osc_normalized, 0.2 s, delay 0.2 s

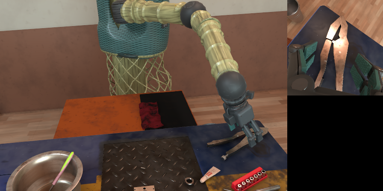R 953 -561 938, 18 36 -91, 89 -45 0, 89. Camera 1166 -1323 1521, -58 65 -50, 77 64 -5

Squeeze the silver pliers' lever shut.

[0.001, 0.004, -0.018, 0.000, 0.000, 0.000, -0.60]
